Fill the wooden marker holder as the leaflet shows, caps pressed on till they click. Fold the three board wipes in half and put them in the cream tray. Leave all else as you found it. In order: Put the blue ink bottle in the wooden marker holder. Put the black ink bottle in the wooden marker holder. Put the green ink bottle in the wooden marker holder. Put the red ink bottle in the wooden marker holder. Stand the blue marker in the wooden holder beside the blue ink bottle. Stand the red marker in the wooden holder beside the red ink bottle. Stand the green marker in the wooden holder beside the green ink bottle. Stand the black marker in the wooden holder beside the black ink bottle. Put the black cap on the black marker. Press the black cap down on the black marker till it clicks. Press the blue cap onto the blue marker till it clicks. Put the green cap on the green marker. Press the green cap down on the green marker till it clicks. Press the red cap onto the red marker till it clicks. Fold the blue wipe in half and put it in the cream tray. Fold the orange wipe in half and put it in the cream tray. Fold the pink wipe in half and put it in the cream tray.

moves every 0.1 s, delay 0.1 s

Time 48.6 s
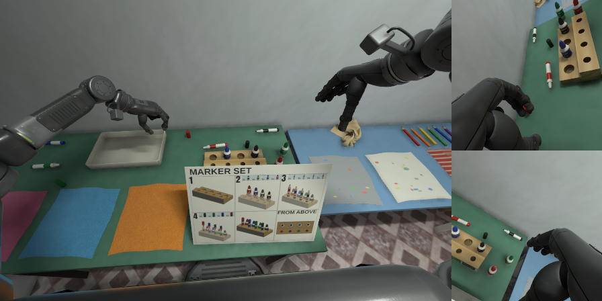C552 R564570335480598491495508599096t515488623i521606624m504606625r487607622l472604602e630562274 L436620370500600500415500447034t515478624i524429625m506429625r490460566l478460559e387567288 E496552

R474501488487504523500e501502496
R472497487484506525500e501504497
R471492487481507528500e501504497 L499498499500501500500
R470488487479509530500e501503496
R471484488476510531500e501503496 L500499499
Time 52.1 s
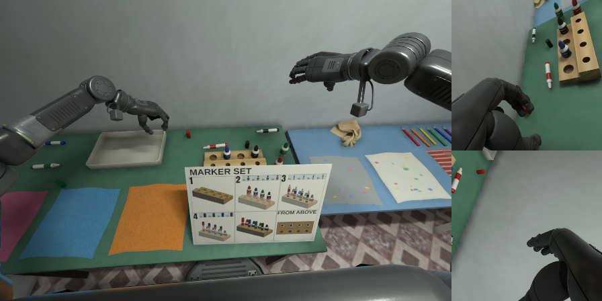C552 R570578374519580557409493540096t515488623i521606624m504606625r487607622l472604602e630545276 L436620370500600500415500448034t515478624i524429625m506429625r490460566l478460559e387568288 E496552

R505505482475513513500e498486501
R504503482478513512500e498488501
R503500483480512510500e498490501
R503499485482510509500e498491501
R502497487485508507500e498492501
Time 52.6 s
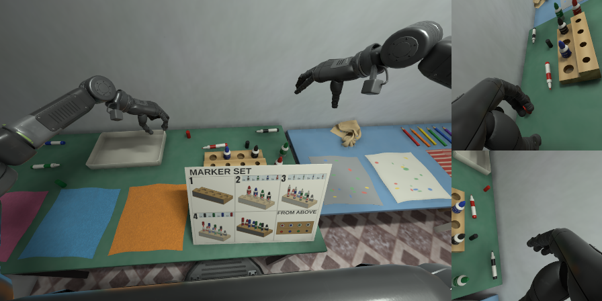C552 R572581364509598519421495561096t515488623i521606624m504606625r487607622l472604602e629539276 L436620370500600500415500448034t515478624i524429625m506429625r490460566l478460559e387568288 E496552

R501496489488507506500e499493500
R500496490491506505500e499494500
R500497493493505504500
R500497495495503503500
hold
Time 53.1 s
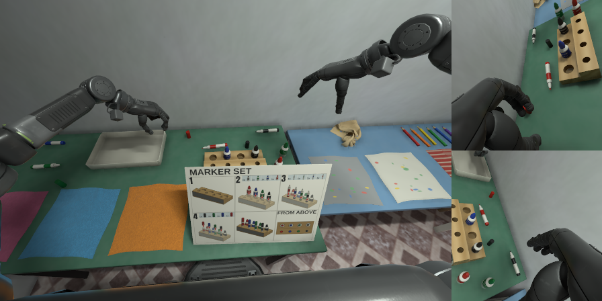C552 R572580359501600501428499570096t515488623i521606624m504606625r487607622l472604602e629537276 L436620370500600500415500448034t515478624i524429625m506429625r490460566l478460559e387568288 E496552

hold
hold
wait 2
R499498497
hold
hold
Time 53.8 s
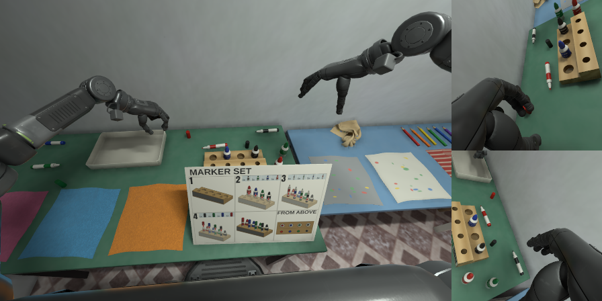C552 R572580358500600500428500570096t515488623i521606624m504606625r487607622l472604602e629537276 L436620370500600500415500448034t515478624i524429625m506429625r490460566l478460559e387568288 E496552

R500498499
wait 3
Ri501500500r500492501l500498501
Ri502500500m501500500r500462496l502480507
Rm502500500r502437471l505448498
Ri502500500m502500500r502445450l507437471
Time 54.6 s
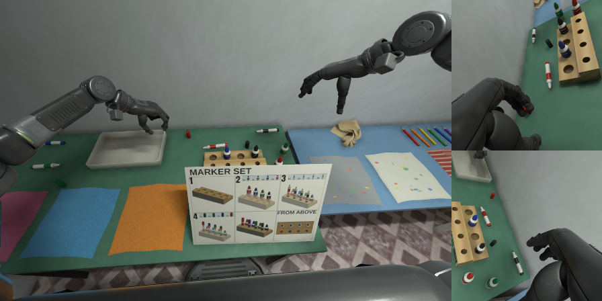C552 R572580358500600500428500570096t515488623i523605624m505606625r487568617l474582609e629537276 L436620370500600500415500448034t515478624i524429625m506429625r490460566l478460559e387568288 E496552

Rr502471451l505457452
Rr501494471l503484462
Rl500501482
Rr501501497l500501495
R499501499t500505501i500491501m500494500r500501498l500501497
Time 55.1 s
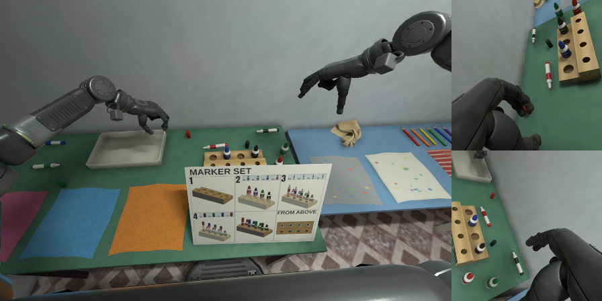C552 R572580358500600500428500570096t515488623i524605624m506606625r490540567l478539562e629537276 L436620370500600500415500448034t515478624i524429625m506429625r490460566l478460559e387568288 E496552

R499505500t500511501i500486501m500489500
R499512503t500511501i500486500m500488500
R499520506t500513500i500489500m500488500
R499528508500499500500t500513500i500488500m500488500
R498534510t500513500i500487500m500488500
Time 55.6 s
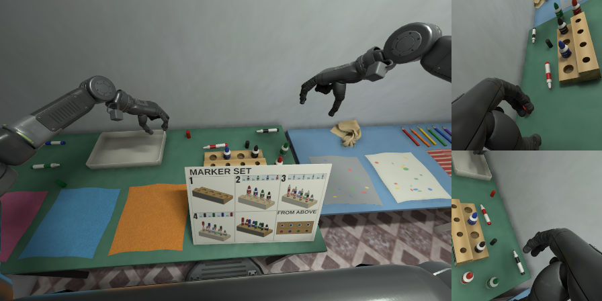C552 R572588361500600500428500570068t515504624i524586625m506590625r490541566l478539560e628539278 L436620370500600500415500448034t515478624i524429625m506429625r490460566l478460559e387568288 E496552

R498537511t500512500i500495500m500488500e494506512
R498538511501499500500t500505500i500495500m500495500e493505513
R498538511t500503500i500498500m500495500e492508515
R498538510500499499500t500498500i500499500m500499500
R497538510500499500500t500507499i500497499m500495499r500500499l501500499
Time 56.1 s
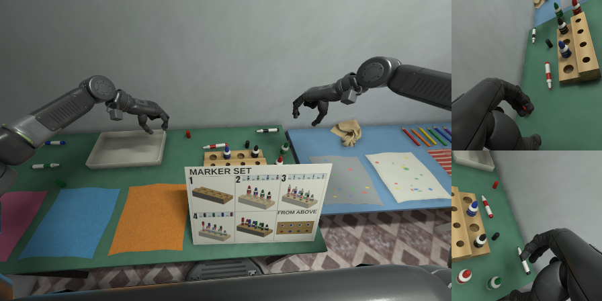C552 R571606367500600500427500568048t515514624i524577625m506578625r490541566l478539560e625543284 L436620370500600500415500448034t515478624i524429625m506429625r490460566l478460559e386567288 E496552

R498538511t500501500i500499500m500498500r500499500
R498537511501499500500t500506500i500497500m500497500
R498538511t500499500i500501500m500501500r500500501
R498536510501499500500i500501500e488515516
R498533510
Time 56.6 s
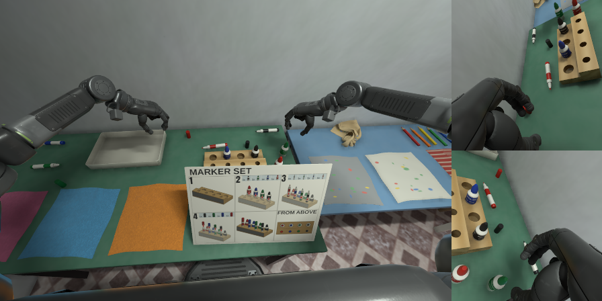C552 R570626372500600500426500567044t515517624i524576625m506577625r490540566l479539559e620551292 L436620370500600500415500448034t515478624i524429625m506429625r490460566l478460559e386568287 E496552

R499525507
R499517504
R499508502
R499503500500499500500
hold
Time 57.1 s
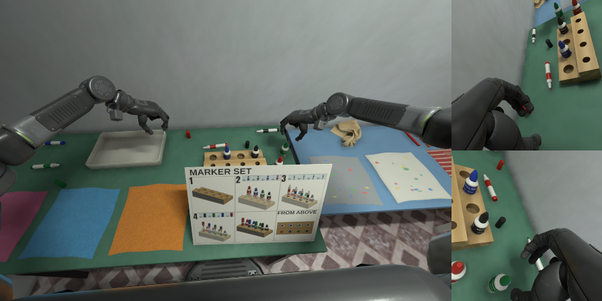C552 R570634375500600500425500567045t515517624i524577625m506577625r490540566l479539559e617555295 L436620370500600500415500448034t515478624i524429625m506429625r490460566l478460559e386568287 E496552

hold
hold
R500500499t500505500i500495500m500496500
R500502499
R500506499m500496500
R500509500t500503500i500497500m500496500
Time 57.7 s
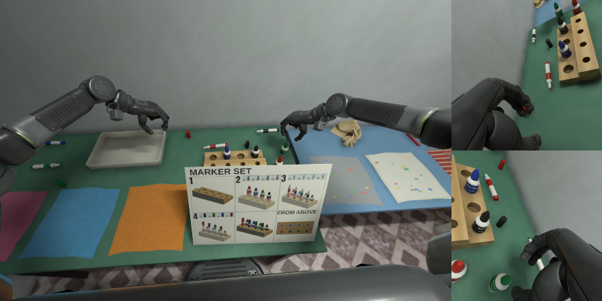C552 R570635375500600500425500566037t515521624i524572625m506573625r490540566l479539559e616556295 L436620370500600500415500448034t515478624i524429625m506429625r490460566l478460559e386568287 E496552

R500512499t500503500m500499500
R500514499t501514498i499493499m500494499r500500497l500500498
R500515499t500499500i500501500m501500500r500500499l500500501
R500516499t500508498i499495499m500495499r500500499l500500499
R500515499t499494501i500503501m500501501r500500502l500500501
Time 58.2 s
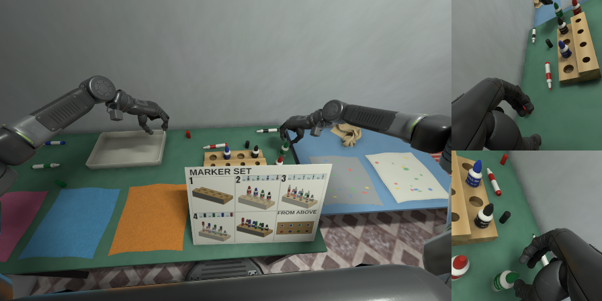C552 R570643375500600500425500566027t516527623i523569625m506569624r490540565l479539559e615561296 L436620370500600500415500448034t515478624i524429625m506429625r490460566l478460559e386568287 E496552

R500515500m500501501r500500501
R500513499i501503501
R500512499
R500508499501500499500
R500505499
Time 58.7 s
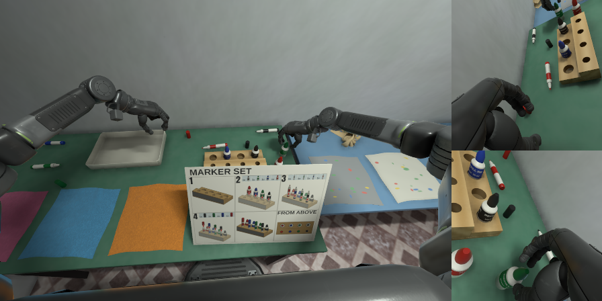C552 R570650375500600500425500566032t515523624i524570626m506570625r490540566l479539559e613565297 L436620370500600500415500448034t515478624i524429625m506429625r490460566l478460559e386568287 E496552

hold
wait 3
Rt500503500i500496500m500497500
Rt500505500i500494500m500495500
Ri500494500m500495500
Rt500504500i500494500m500495500
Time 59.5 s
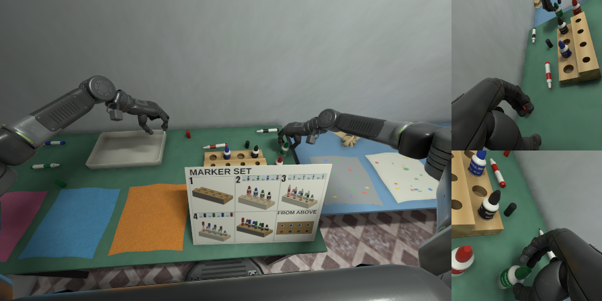C552 R570650375501600500425500566025t515526624i524566626m506567625r490540566l479539559e613565297 L436620370500600500415500448034t515478624i524429625m506429625r490460566l478460559e386568287 E496552

Rt500504500i500494500m500495500
Ri500494500m500495500
Rt500504500i500493500m500494500
Rt500504500i500497500m500494500
Rt500499500i499499499m500494500
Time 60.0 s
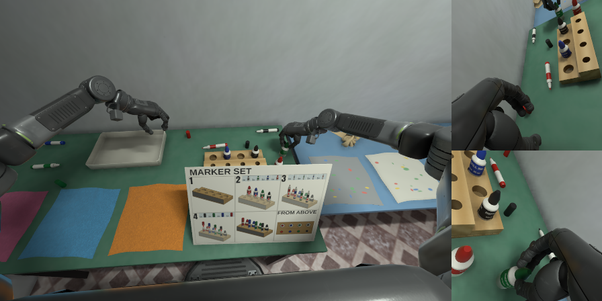C552 R570650375501600500425500566013t515530624i524558626m506560626r490540566l479539559e613565297 L436620370500600500415500448034t515478624i524429625m506429625r490460566l478460559e386568287 E496552

Rt501505499i499495499m500498499
Rt501511497i498492498m500497498r500501498l500500498
Rt501515496i499492498m500497497r500500497l501500497
Rm499496497
Rt502515496i498491497m499494497r500500497l501501497
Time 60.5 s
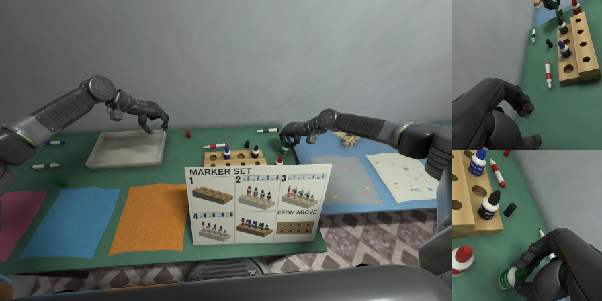C552 R570650375501600500425500566011t514531624i524557626m507558625r490540564l479539557e613565297 L436620370500600500415500448034t515478624i524429625m506429625r490460566l478460559e387568287 E496552

Rr500500497
Rl500500498
Rt502515496r500500497l500500498
Rm500493498l500500498
R500497499t502516495i498490496r500501497l500501498
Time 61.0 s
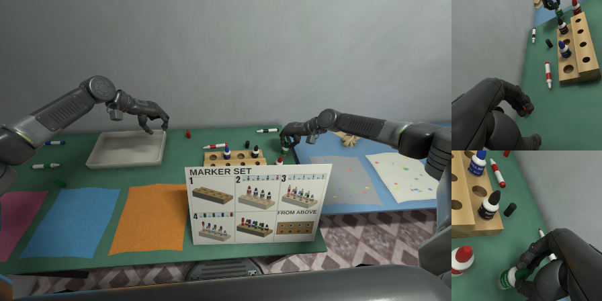C552 R570650375501600500425500566011t514532625i524557626m506558625r490540559l479540554e613565297 L436620370500600500415500448034t515478624i524429625m506429625r490460566l478460559e387568287 E496552

R500494499m500493497l500501498e500494501
R500486499r500501498e501489502
R500477499t502517495
R499468499r500501499l500501499
R500463499
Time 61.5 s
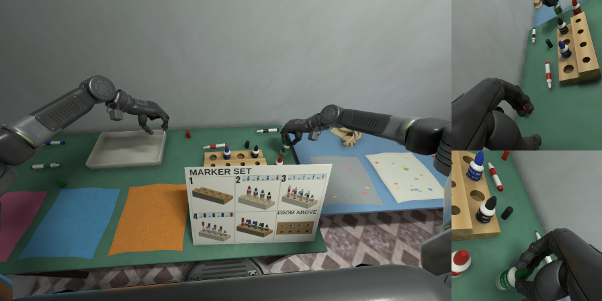C552 R570643375501600500425500566010t514532625i524557626m506558625r490541557l478541551e615560296 L436620370500600500415500448034t515478624i524429625m506429625r490460566l478460559e386568287 E496552

R499459499
R500459499r499501499
R498459499e505481496
R497462499e503481496
R491467498e500484500
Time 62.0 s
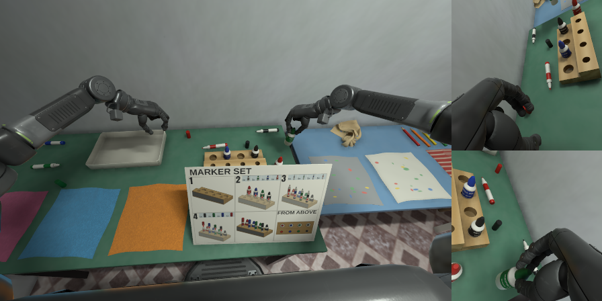C552 R570624376501600501425500566010t514532625i524557626m506558625r490542556l478542551e618550293 L436620370500600500415500448034t515478624i524429625m506429625r490460566l478460559e386568287 E496552

R484475497e498486501
R476483496
R467490495
R463495494
R461497494
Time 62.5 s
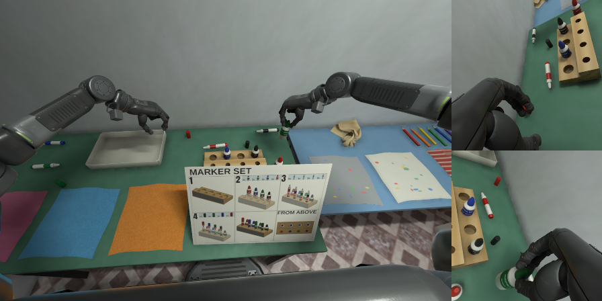C552 R558616374501600500425500566010t514532625i524556626m506558625r490542556l478542551e616545296 L436620370500600500415500448034t515478624i524429625m506429625r490460566l478460559e386568287 E496552

R460498493e483488515
R459499493501500499500e481488516
R460498493e479486516
R460499493e478489516
R460498493
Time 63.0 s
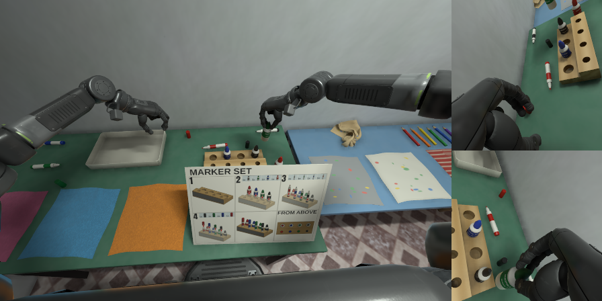C552 R538616371502600501425501566010t514532625i524556626m506558625r490542556l478542551e607539303 L436620370500600500415500448034t515478624i524429625m506429625r490460566l478460559e387568287 E496552

R461498494501500500500
R463501494t503517494r500501500
R468506494
R474513495
R483520496e485514511
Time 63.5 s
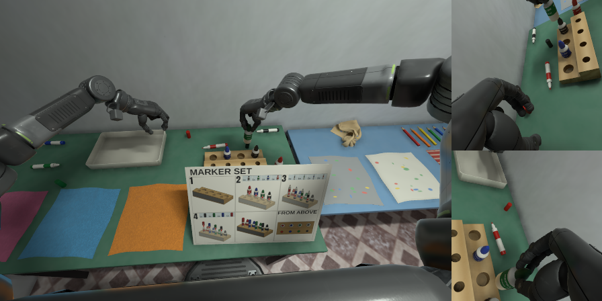C552 R521619369502600502425500566010t515532624i524557626m506558625r490543556l478542551e596537310 L436620370500600500415500448034t515478624i524429625m506429625r490460566l478460559e387568287 E496552

R490528498e491521508
R497534498t503518494i497489496m500493497
R500536498
R501533499
R500526499m499492497
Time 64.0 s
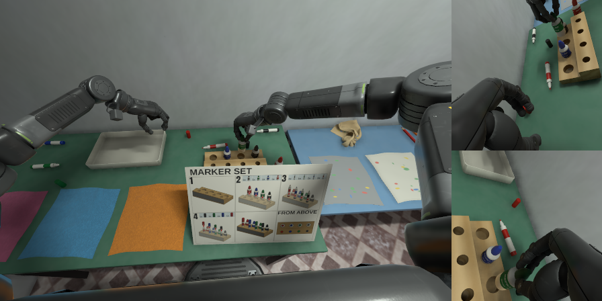C552 R519634369502600501425500566010t515532624i524557626m506558625r490543556l478542551e592548313 L436620370500600500415500448034t515478624i524429625m506429625r490460566l478460559e387567287 E496552

R500517499
R500509498
R501503499
hold
hold
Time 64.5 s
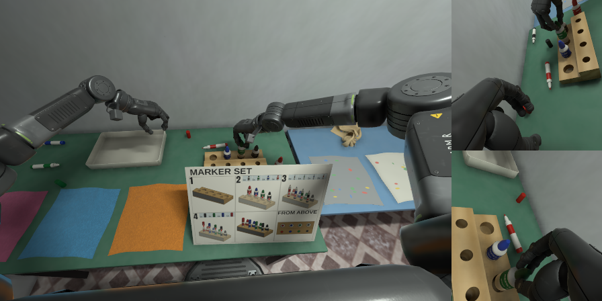C552 R519640369502600502425500566010t515532624i524557626m506557626r490543556l478542551e592551314 L436620370500600500415500448034t515478624i524429625m506429625r490460566l478460559e387567287 E496552

hold
hold
hold
R502499499
hold
Rt501518494
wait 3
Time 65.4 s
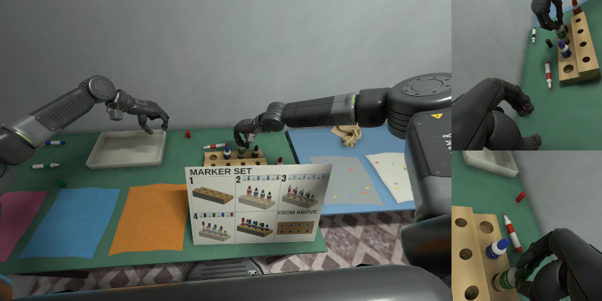C552 R519640369502600502425500566010t514532624i524557626m506557626r490543556l478542551e592551314 L436620370500600500415500448034t515478624i524429625m506429625r490460566l478460559e387567287 E496552

R500499498
R500501498
R500502498
R500503499
R500504499
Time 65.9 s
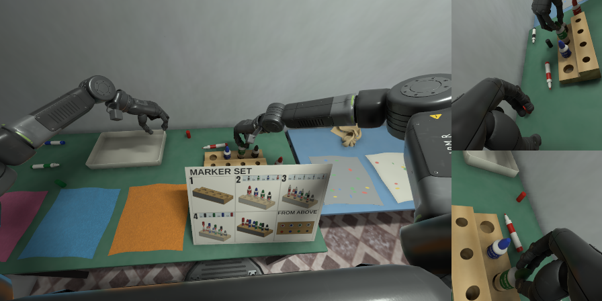C552 R519641369502600502425500566010t514532624i524557626m506557626r490543556l478542551e592552314 L436620370500600500415500448034t515478624i524429625m506429625r490460566l478460559e387567287 E496552

R500505498
R500505498
R500505499
R501505499e494501503
R501505499e497501501
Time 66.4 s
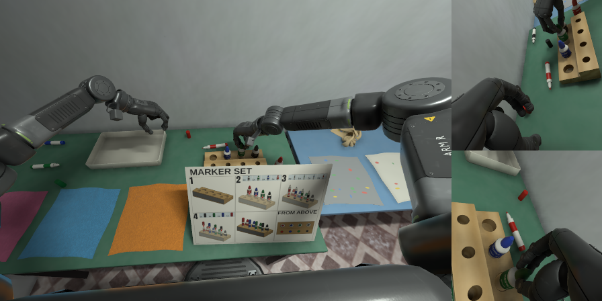C552 R519644369502600502425500566010t514532624i524557626m506557626r490543556l478542551e591554314 L436620370500600500415500448034t515478624i524429625m506429625r490460566l478460559e387568287 E496552

R501504499e496502502
R500506498e496505502
R500505499e497503501
R501504499e498506501
R501504499e498506501
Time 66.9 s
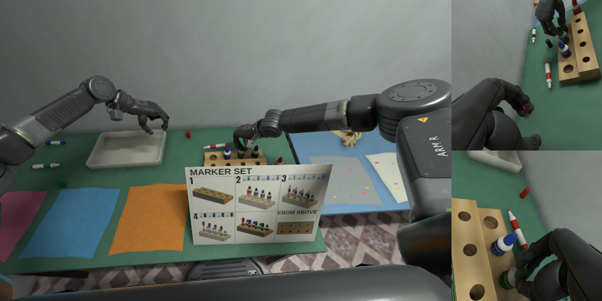C552 R519647369502600502425500566010t514532624i524557626m506557626r490543556l478542551e590555315 L436620370500600500415500448034t515478624i524429625m506429625r490460566l478460559e387568287 E496552

R501505498e498506501
R500503499
R500503499
R501499498
R501499498
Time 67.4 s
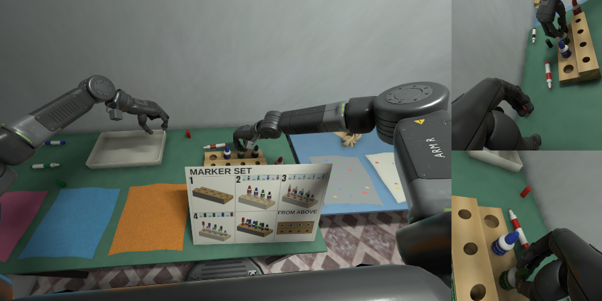C552 R519648369502600502425500566010t514532624i524557626m506557626r490543556l478542551e589556315 L436620370500600500415500448034t515478624i524429625m506429625r490460566l478460559e387567288 E496552

hold
hold
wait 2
Rt501512497i499493498m500495498
Rt500503499i500498499m500499499
Rt500499500i500501500m500501500
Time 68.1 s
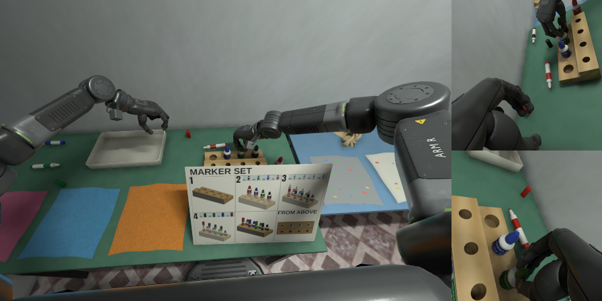C552 R519648369502600502425500566011t514531624i524557626m506557626r490543556l478542551e590556315 L436620370500600500415500448034t515478624i524429625m506429625r490460566l478460559e387567287 E496552

Rt500499500i499502500m500502500
Rt500499500i499502500m500502500
Rt500498500i500503500m500503500
Rt501493500i500509500m500508500r500499502l500499501
Rt501492500i500510499m500509500r500500504l501498505
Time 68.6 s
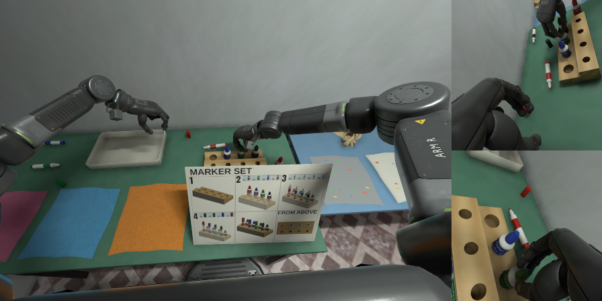C552 R519648369502600502425500566017t514529624i524560626m506561626r490543556l478542551e590556315 L436620370500600500415500448034t515478624i524429625m506429625r490460566l478460559e387567287 E496552

Rt501495500i500507499m500506500r500499505l500499503
Rt501500500r500497505l501499506
Rt500503500r500497504l500499504
Rm501500499r500498503
Rr500500502l501499502
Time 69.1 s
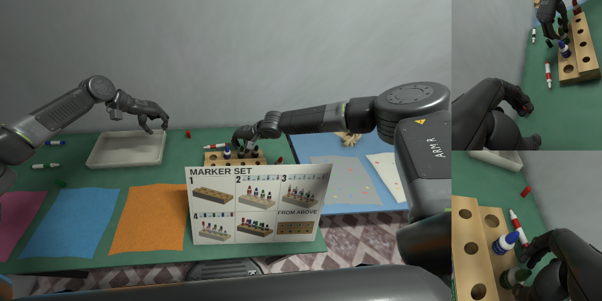C552 R519648369502600502425500566029t515524624i524569625m506568626r490540563l478540557e590556315 L436620370500600500415500448034t515478624i524429625m506429625r490460566l478460559e387567287 E496552

Rr500500502l501500501
Rl501500501
Rt500499500i500501500m500501500
R500496499t500497500i500503500m500503500r500501501
R500493499
R501487499
R501481498
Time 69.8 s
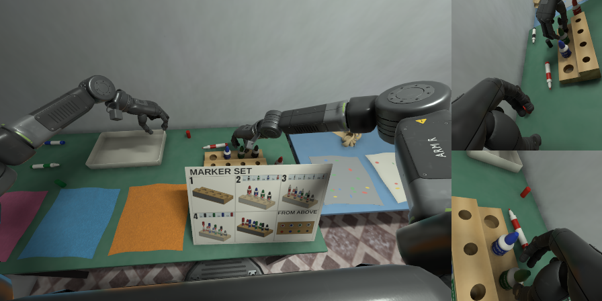C552 R519647369502600502425500566033t515523624i524571625m507571625r490540566l479539559e590555314 L436620370500600500415500448034t515478624i524429625m506429625r490460566l478460559e387567287 E496552

R500474499
R500470499
R502468498
R505471497500498499500e508482495
R511478495500495500500e512487493
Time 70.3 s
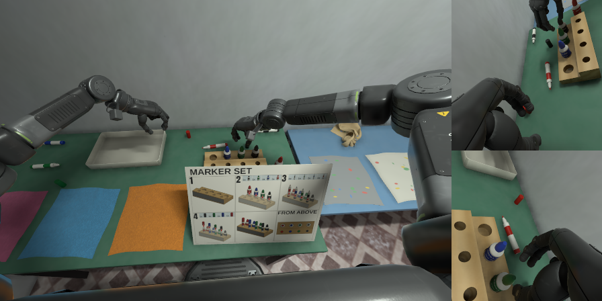C552 R519634368502600502425500566034t515522624i524572625m507571625r490540566l479539559e594547313 L436620370500600500415500448034t515478624i524429625m506429625r490460566l478460559e387567287 E496552

R518487493500491500500
R525494491499488500500
R529498490499486500500
R531499490499485500500
R532500489499485500500
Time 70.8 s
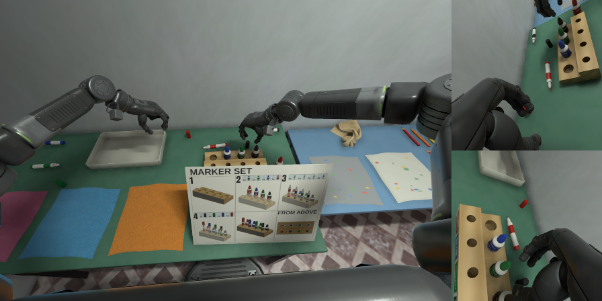C552 R529629365502600502415501552034t515522624i524572625m507571625r490540566l479539559e605549306 L436620370500600500415500448034t515478624i524429625m506429625r490460566l478460559e387567287 E496552

R531500489499485500500
R531500489500485501500
R530499489500484501500
R531500489499484500500e513508487
R530500490499485500500e509505491
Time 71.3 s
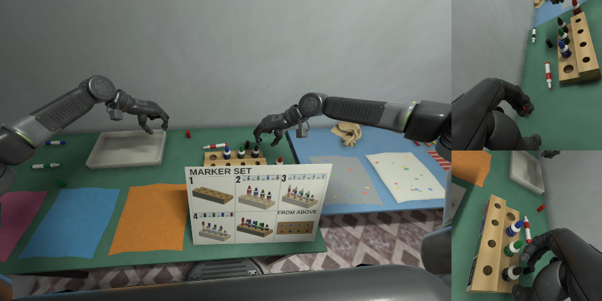C552 R544630360501600501404500529034t515522624i524572625m507571625r490540566l479539559e614556298 L436620370500600500415500448034t515478624i524429625m506429625r490460566l478460559e387567287 E496552

R530500490499485500500
R528502490500486500500
R525505491500488500500
R517514493499491500500
R510522496
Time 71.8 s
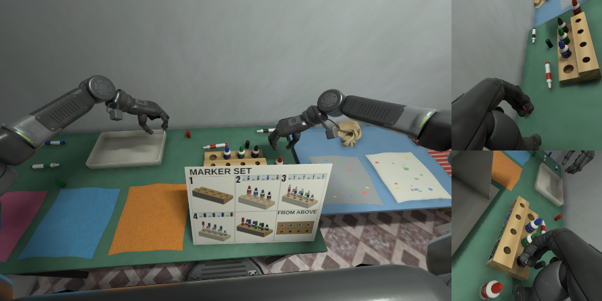C552 R558631356500600501400500506034t515522624i524572625m507571625r490540566l479539559e618559294 L436620370500600500415500448034t515478624i524429625m506429625r490460566l478460559e386567288 E496552

R503527498500498499500
R501529499
R500528499e492512507
R500526499500500500500e492511506
R500519499
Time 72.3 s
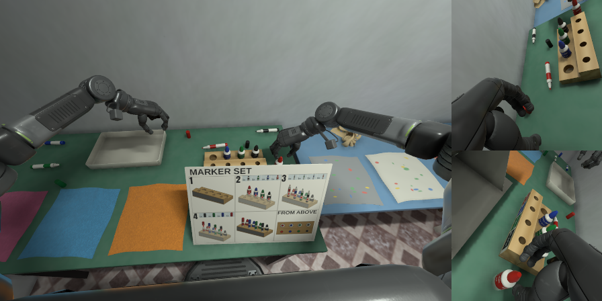C552 R559645355501600500400501503034t515522624i524572625m507571625r490540566l479539559e615565296 L436620370500600500415500448034t515478624i524429625m506429625r490460566l478460559e387567287 E496552

R500513499
R499506499
hold
hold
hold
